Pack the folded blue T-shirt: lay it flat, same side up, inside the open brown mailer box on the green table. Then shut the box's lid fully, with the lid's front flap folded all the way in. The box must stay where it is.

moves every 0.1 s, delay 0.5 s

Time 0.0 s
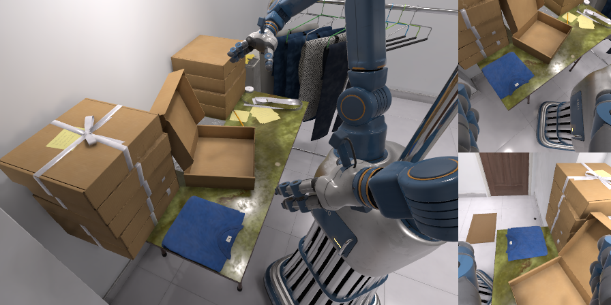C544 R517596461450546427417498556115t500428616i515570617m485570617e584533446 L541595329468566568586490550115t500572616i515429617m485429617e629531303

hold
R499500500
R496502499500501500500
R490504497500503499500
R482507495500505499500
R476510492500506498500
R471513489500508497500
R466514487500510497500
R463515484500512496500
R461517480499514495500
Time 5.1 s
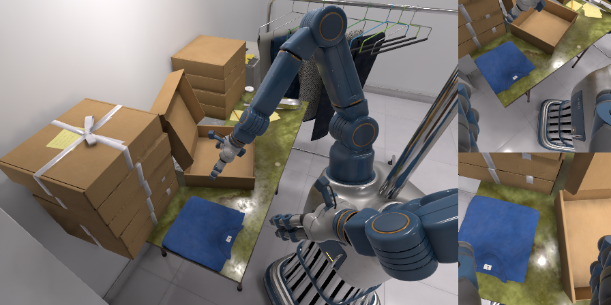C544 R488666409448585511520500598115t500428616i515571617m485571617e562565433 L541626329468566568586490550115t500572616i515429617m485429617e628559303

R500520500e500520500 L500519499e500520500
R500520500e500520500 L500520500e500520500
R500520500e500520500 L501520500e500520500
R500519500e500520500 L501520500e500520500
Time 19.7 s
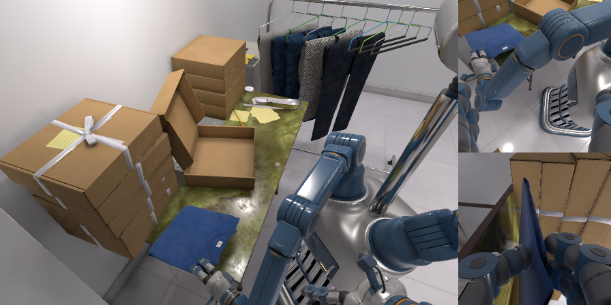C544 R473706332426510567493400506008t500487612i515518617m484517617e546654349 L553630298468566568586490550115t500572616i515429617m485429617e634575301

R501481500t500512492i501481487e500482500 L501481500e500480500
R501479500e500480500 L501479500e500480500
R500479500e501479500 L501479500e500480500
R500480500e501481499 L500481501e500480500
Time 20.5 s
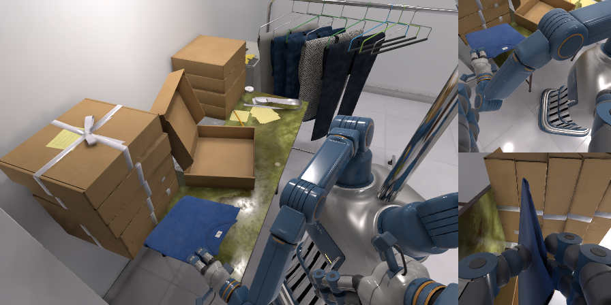C544 R473689332426510567493400506008t500487612i515518617m484517617e546636349 L553613298468566568586490550115t500572616i515429617m485429617e634557301

R500480501t500512493i501480486m501482488e500480500 L500480500e500480500
R500481500e500481500 L500481500e500480500
R500479500e500480500 L500479501e500480500
R501479500e500480500 L501480501e500480500
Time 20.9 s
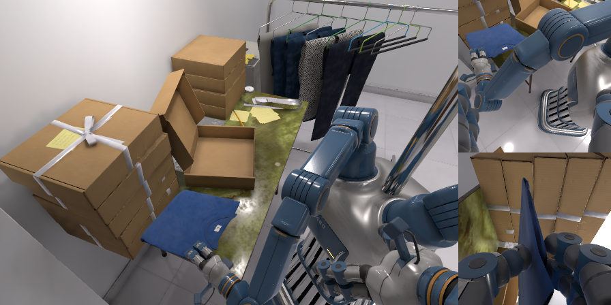C544 R473679332426510567493400506008t500487612i515518617m484517617e546627349 L553603298468566568586490550115t500572616i515429617m485429617e634548301

R501480500e500480500 L501480500e500480500
R500480500e500480500 L501479500e500480500
R500479500e500480500 L500480500e500480500
R501480501e501480500 L500481500e500480500
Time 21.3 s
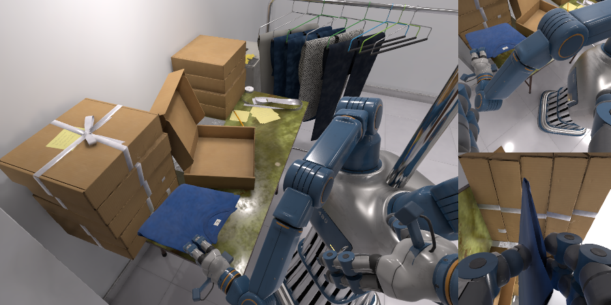C544 R473670332426510567493400506009t500486613i515518617m484517617e546618349 L553594298468566568586490550115t500572616i515429617m485429617e634540301

R501481501e501481499 L500481501e500480500
R500483500t500511494e501484500 L501483501e499480500
R500487500e500488500 L501487500e499482499
R500491500 L501491500e499488500
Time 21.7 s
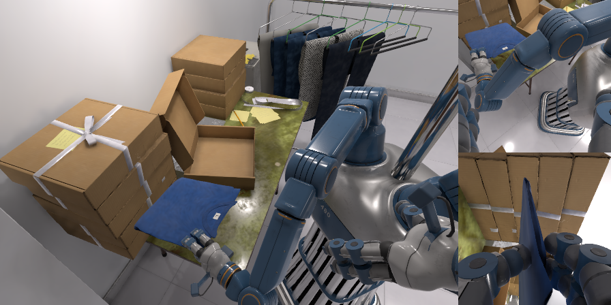C544 R473662332426510567493400506009t500486613i515518617m484517617e546610349 L553586298468566568586490550115t500572616i515429617m485429617e634531301

R500494500 L500495500
hold
hold
Ri501479485
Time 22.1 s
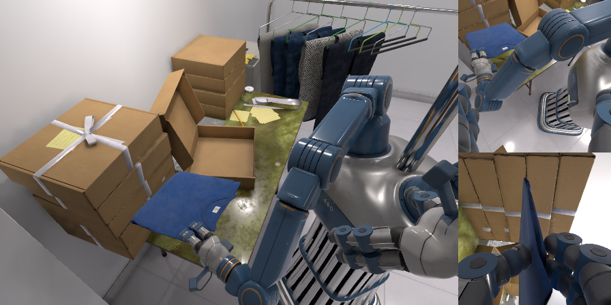C544 R473655332426510567493400506009t500486613i515518617m484517616e546602349 L553579298468566568586490550115t500572616i515429617m485429617e634522301

R501499500
hold
R504500505501499501500
R509503513501498501500
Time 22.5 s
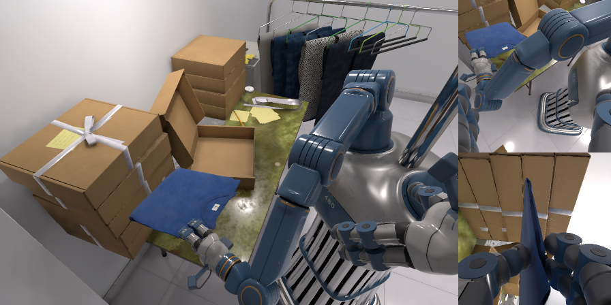C544 R473653332426510567493400506009t500486613i515518617m484517616e546601349 L553577298468566568586490550115t500572616i515429617m485429617e633521301

R516506524500497501500
R523509535500497501500
R527510541501496501500
R528511542501496501500
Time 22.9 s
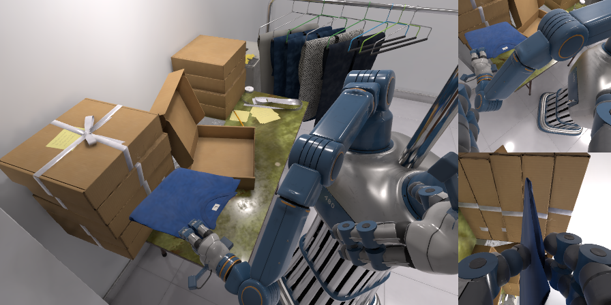C544 R474653333426509567493400506009t500486613i515518617m484517616e546600349 L553577298468566568586490550115t500572616i515429617m485429617e633521301

R528511542500496502500
R528512542500496502500
R528512542501496501500
R528511542501496501500
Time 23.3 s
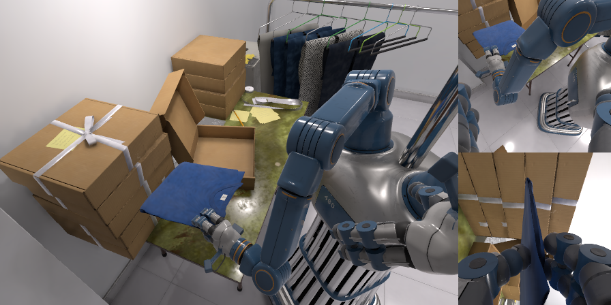C544 R484658349421508561494400505009t500486613i515518617m484516616e544588351 L553577298468566568586490550115t500572616i515429617m485429617e633521301

R528511542500497502500
R528512542500497502500
R527512543501496501500t499511494i502479484m502482487
R525511543501496501500
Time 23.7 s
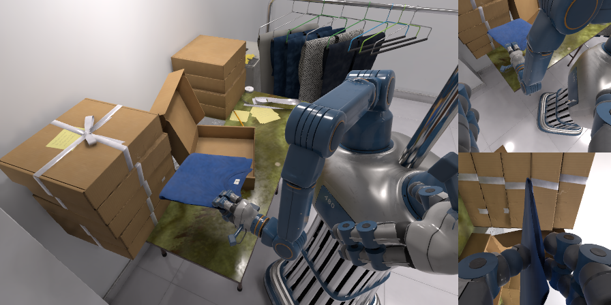C544 R497663368417506555496400505009t500486613i515518617m484516616e542584353 L553577298468566568586490550115t500572616i515429617m485429617e633521301

R521510545500496501500
R515508547498496501500
R510506550497497501500
R508506550497497500500
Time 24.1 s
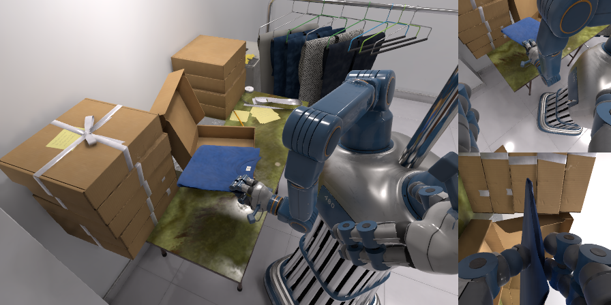C544 R507668384414505550497400506009t500486613i515518617m484516616e541589353 L553577298468566568586490550115t500572616i515429617m485429617e633521301

R508506550497497500500
R508506550497497500500
R507506551497497500500
R506506550496497500500
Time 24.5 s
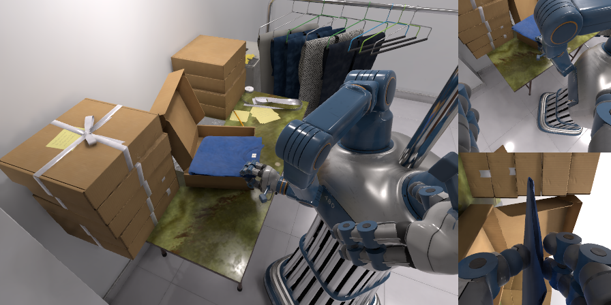C544 R514672408410506544498400509009t500486614i515517617m485516616e538600356 L553577298468566568586490550115t500572616i515429617m485429617e633521301

R502507547495497500500
R495507543493498500500
R488508539491499500500
R483510535490500499500
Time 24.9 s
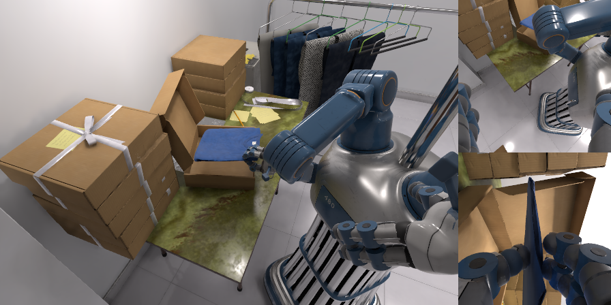C544 R517675428409508539497401514009t500486614i515517617m485516616e533615364 L553577298468566568586490550115t500572616i515429617m485429617e633521301

R484515527490501499500
R490521517493501499500
R495526509495501499500
R497528505496501499500
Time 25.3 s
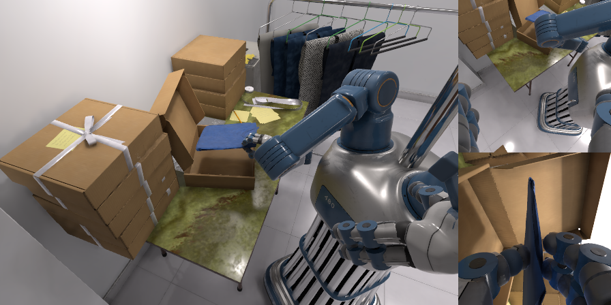C544 R514678448407513535496403525009t500486614i515517616m485516616e529627377 L553577298468566568586490550115t500572616i515429617m485429617e633521301

R498527503497500499500t499511494e500510513
R499523502497500499500e497505518
R499517502498500499500e496502516
R499512501499500499500
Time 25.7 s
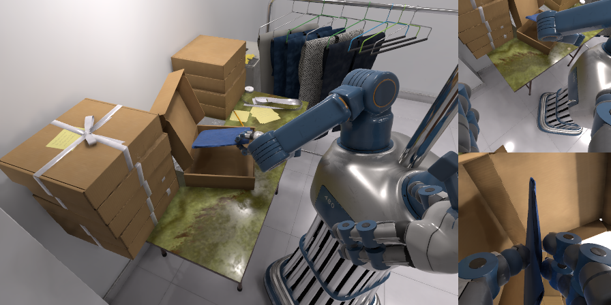C544 R509689456408520534494408538009t500485614i515517616m485516616e527631385 L553577298468566568586490550115t500572616i515429617m485429617e633521301

R500508500499500500500
hold
R500500500500500500500
hold
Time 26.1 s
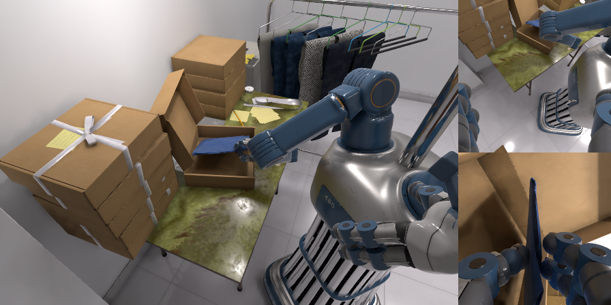C544 R508699458408522533493409541009t500485614i515517616m485516616e526634392 L553577298468566568586490550115t500572616i515429617m485429617e633521301

hold
R500505498497503493500t500506497i500489493m500490494
R500510495495506487500t500501500i500499500m500499500
R499510494495507485500t500499500i500501500m500501500
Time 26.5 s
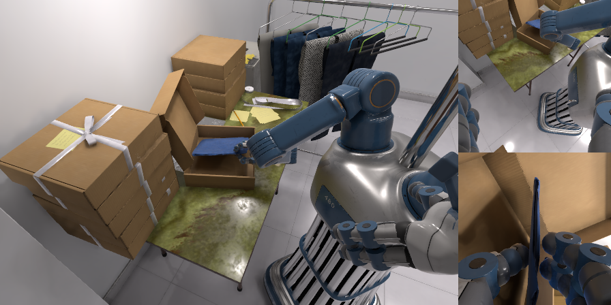C544 R508700457408523533492410542009t500485614i516516616m485516616e526635393 L553577298468566568586490550115t500572616i515429617m485429617e633521301

R497509494494506485500t500501499
R497511494494506485500t500502498i499501500
R496513494494507485500
R496512495494507485500t500497498i499507501m499504499
R496510496494506485500t500499498i499506501m498503500
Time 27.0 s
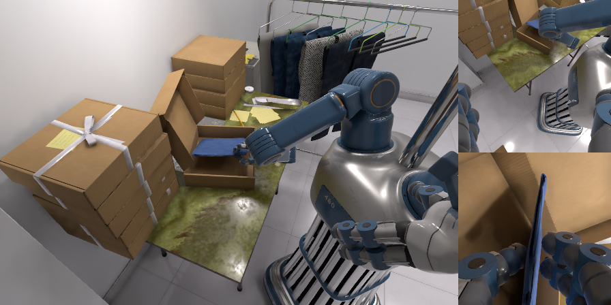C544 R508703456414536536484413547012t500482616i516516616m485517617e524627390 L553577298468566568586490550115t500572616i515429617m485429617e633521301

R497510496494506485500t500493498i499512501m498510500
R496510497494506485500t500496499i500509501m498507501
R496512497494506485500t500490499i500514501m498512500
R497514497494507485500i500505500m499507500
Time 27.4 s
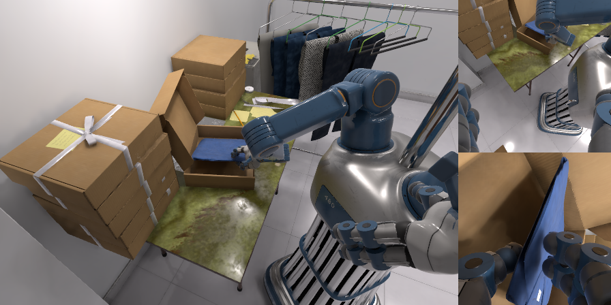C544 R506709453431559541469424558018t500478616i516518616m486519617e520616389 L553577298468566568586490550115t500572616i515429617m485429617e633521301

R497512498494507484500t500488499i500507500m500511500
R496508499494506485500t500490500
R497506500494505486500t500488499i500508500m500512499
R497504501495505488500t500490499i500508500m500510499
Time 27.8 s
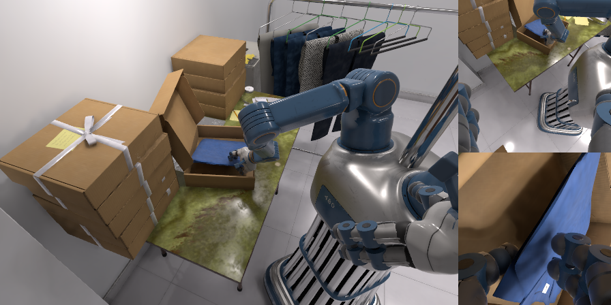C544 R504713452447575540460436565032t500473615i515528617m485527617e518606392 L553577298468566568586490550115t500572616i515429617m485429617e633521301

R498500501497503493500t500491499i500510500m500506500
R498496500t500492500i500509500
R499496501i500503500m500500501
R500498502t500498501i500502500m500502501
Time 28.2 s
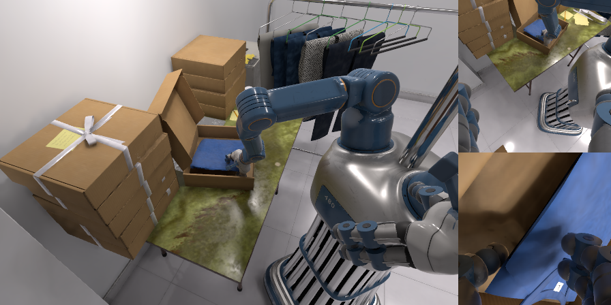C544 R503718451471588537453453575057t500458615i515537617m485539617e516600399 L553577298468566568586490550115t500572616i515429617m485429617e633521301

R499502502t500502501i500501500
R498504502t500501501i500504500m500504500
R499504501t500501501
R499501501t500499501m500503500
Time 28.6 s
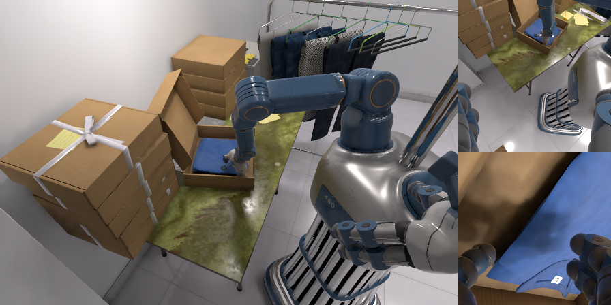C544 R502718451478591536453458577074t500448614i515546617m485545617e515597403 L553577298468566568586490550115t500572616i515429617m485429617e633521301

R499493500i500503500m500503500
R499483499t500498500m500503500
R499472499501499501500t500499500
R497463499502497502500t500502500i500498500m500498500
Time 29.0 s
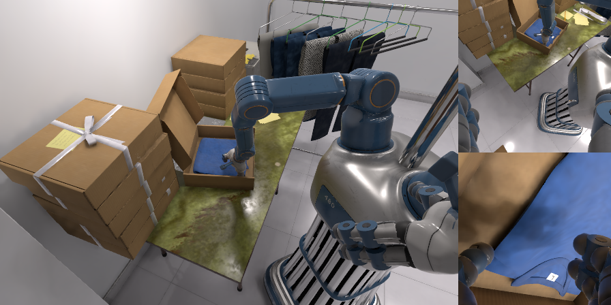C544 R501719452478591536453458577076t500449615i515547617m485547618e515598404 L553577298468566568586490550115t500572616i515429617m485429617e633521301

R495456500503495503500t500504500i500497500e507463489
R493451503504493504500t500502500i500498500m500498500e509462489
R489451506504491506500t500503500i500498500m500498500e510463492
R486453508505490507500t500509500i500492500m500492500e511467495
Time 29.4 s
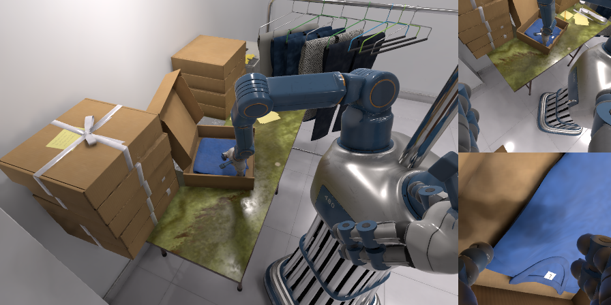C544 R501714452478591536453458577080t500448616i515550617m485550617e516591403 L553577298468566568586490550115t500572616i515429617m485429617e633521301

R482456511506489507500t500505500i500495500m500495500e511472498
R478457515507488508500t500507500i500495500m500495500
R477457516507488509500t500501500i500498500m500498500
R477458516507488509500t500504500i500497500m500497500
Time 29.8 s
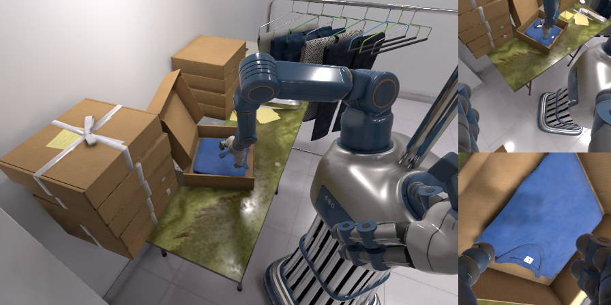C544 R498694452469587538448451570076t500450616i515549617m485549617e519574399 L553577298468566568586490550115t500572616i515429617m485429617e633520301

R477458516507488509500t500508499i500493499m500493499
R477458516507487509500t500503500i500496500m500496500e508482510
R477458516507487509500t500504500i500497500m500497500e508483512
R476458516507487509500t500501500m500498500e509483514
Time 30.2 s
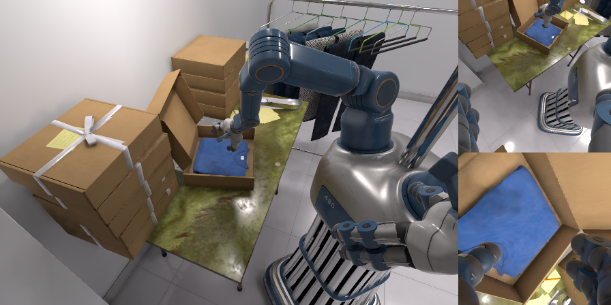C544 R488672459450578538444437554064t500457616i515543617m485543618e524562400 L553577298468566568586490550115t500572616i515429617m485429617e633521301

R477459516506487509500t500502500i500498500e509484516
R477459516506488509500t500506499i500495499m500495499
R475460517507488509500t500502500i500496500m500497500
R472465517507488509500t500504500m500496500
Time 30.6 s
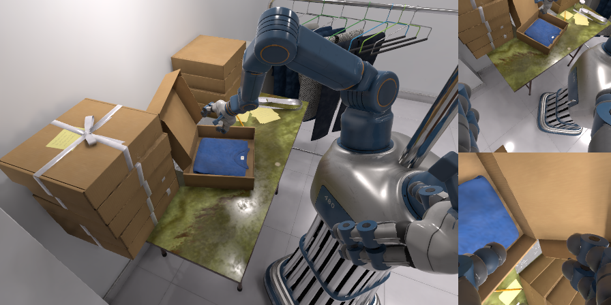C544 R479655465435568535444427538055t500461616i515539617m485539617e528553405 L553577298468566568586490550115t500572616i515429617m485429617e633521301

R469477516505490507500t500500501m500499501
R469490513504492505500t500502500i500499500m500499500
R474497510503494504500t500499500i500499500m500499500
R481499508502497503500
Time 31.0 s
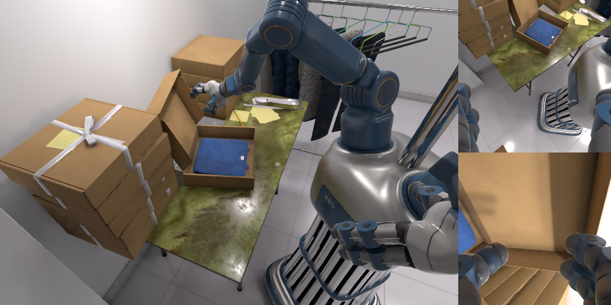C544 R467635472419553526450415517048t500465615i515536617m485536617e532547413 L553577298468566568586490550115t500572616i515429617m485429617e633521301

R490500504e494509501
Re497505498
R500499499500499500500
hold
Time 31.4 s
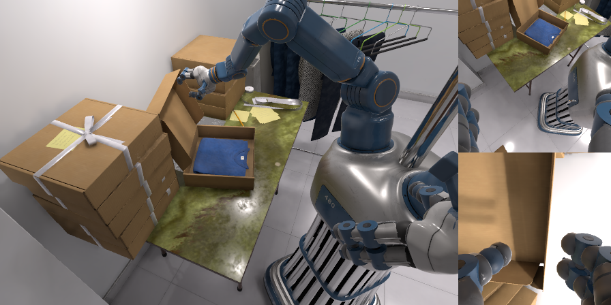C544 R454629478412544519456410505045t500466616i515534617m485534617e529551420 L553577298468566568586490550115t500572616i515429617m485429617e633521301

hold
R493503501t500502500i500498500m500497500
R484505502m500498500
R477507503500500499500t500510497i500492498m500492498
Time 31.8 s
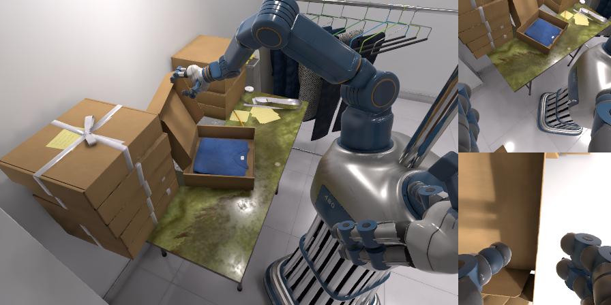C544 R451628479412543518457410503046t500465616i515534617m485534617e528553420 L553577298468566568586490550115t500572616i515429617m485429617e633521301

R475508503500500498500t500504500i500496500m500496500
R475507503500500498500t500504501i500496501m500496501
R478506502t500502501i500497501m500497501
R485504502500500499500t500504500i500496500m500496500
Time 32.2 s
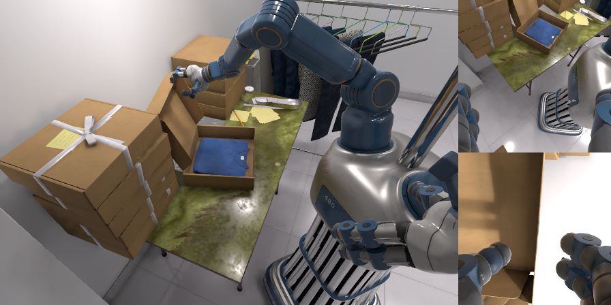C544 R447629480411543517457410503044t500466616i515533617m485532617e527556421 L553577298468566568586490550115t500572616i515429617m485429617e633521301

R490503501t500504500i500495500m500495500
Rt500505498i500496498m500496498
R499500500t500510496i500492497m500491497
Rt500503500i500496500m500496500
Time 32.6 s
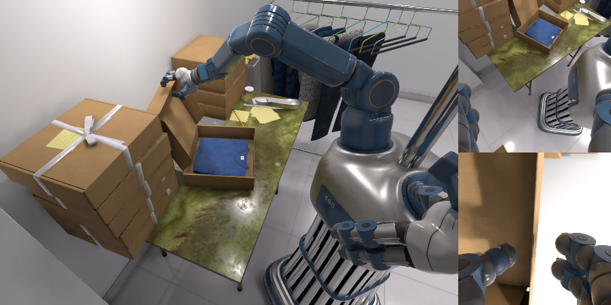C544 R437633481413545517454411503035t500471616i515529617m485528617e523562423 L553577298468566568586490550115t500572616i515429617m485429617e633521301

Rt500501502
Rt500500503i500499502m500498502
Rt500502501i500497501m500496501
Rt500504500i500496500m500495500
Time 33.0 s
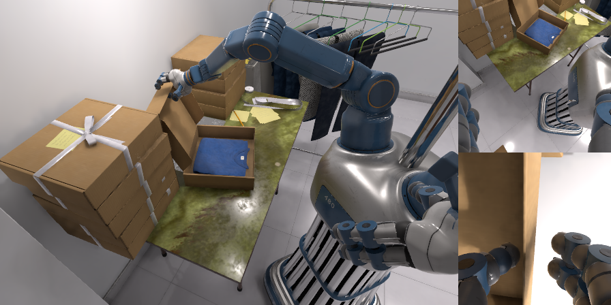C544 R434634481413546517454411504023t500477614i515523616m485522616e523564424 L553577298468566568586490550115t500572616i515429617m485429617e633521301

Rt500505500i500495500m500494500
Rt500505500i500495500m500493502
Rt500505500i500495500m500493502
Rt500500499i500493503m500492501
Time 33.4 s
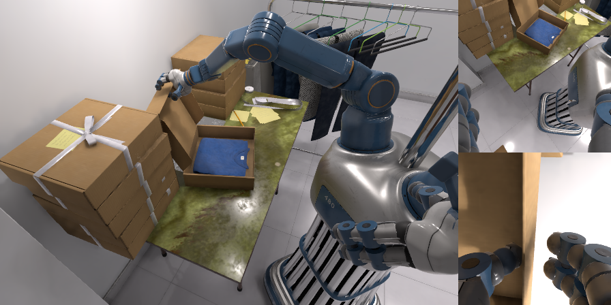C544 R433634481413546517454411504018t500479616i515520618m485519618e522564424 L553577298468566568586490550115t500572616i515429617m485429617e633521301

Rt500499500i500493502m500492499
Ri500492500
Rt500501500m500497499
Rt500508496i500492496m500494497
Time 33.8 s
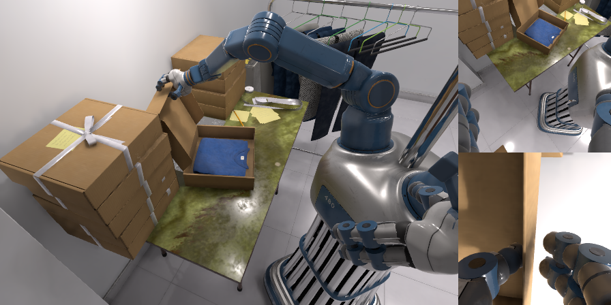C544 R434634481413546517454411503009t500483616i515516618m484515620e522564424 L553577298468566568586490550115t500572616i515429617m485429617e633521301

Rt500515490i500487491m500488493
Rt500521484i500482487m500481487
Rt500519485
Rt500518486
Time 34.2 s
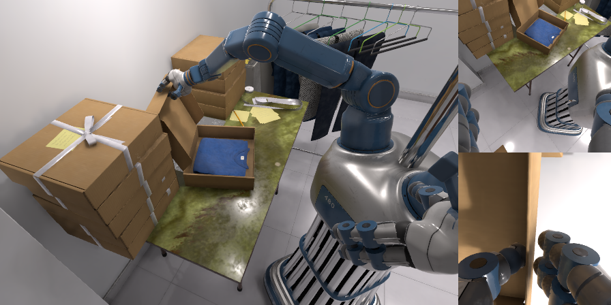C544 R433634481413546517454411503003t500483616i515510621m484508619e522564424 L553577298468566568586490550115t500572616i515429617m485429617e633521301

Rm500482487
hold
hold
R510497499499500497500e503492497
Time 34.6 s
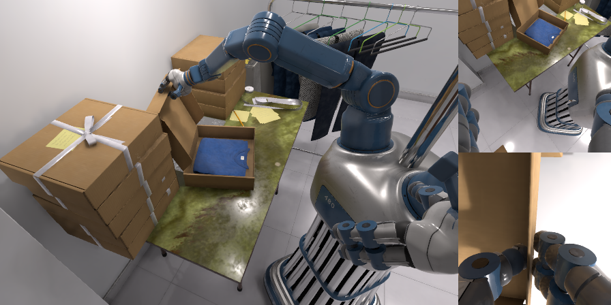C544 R433634481413546517454411503000t500487614i515506618m484506619e522564424 L553577298468566568586490550115t500572616i515429617m485429617e633521301

R521494498499500495500
R532492497
R540492497500500500500
R544494497500500502500e512479494
R544497497499500502500e511482495
R544500497500500502500
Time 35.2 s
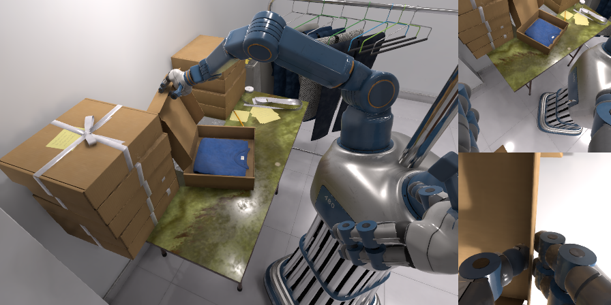C544 R436633481414548517452412504000t500487614i515506618m484506619e524560423 L553577298468566568586490550115t500572616i515429617m485429617e633521301

R544502497500500502500
R544505497
R544508497500500501500t500517487m500481486e504496504
R543511497500500502500e500502506
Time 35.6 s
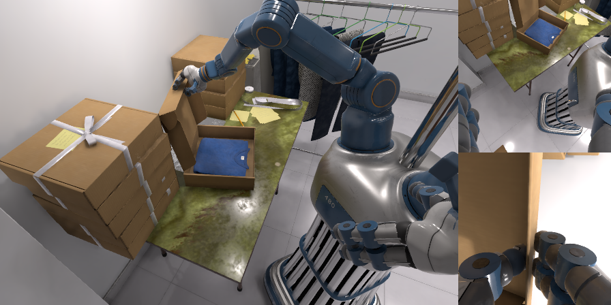C544 R456629479413546517454412504000t500487614i515507618m484506619e530551420 L553577298468566568586490550115t500572616i515429617m485429617e633521301

R542514497500500502500e497506510
R541516498500500502500e494510513
R540519498500500502500e491516515
R539522497e489523518
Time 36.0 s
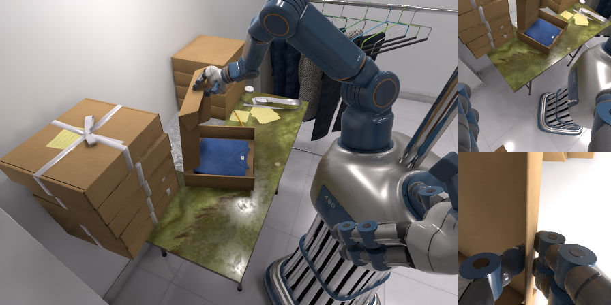C544 R476631478411543517457410504000t500487614i515507618m484506619e533546421 L553577298468566568586490550115t500572616i515429617m485429617e633521301

R538524497500500501500e486530520
R536526498500499502500e485537524
R535528498500499502500e486544527
R534531498500500502500e493542535
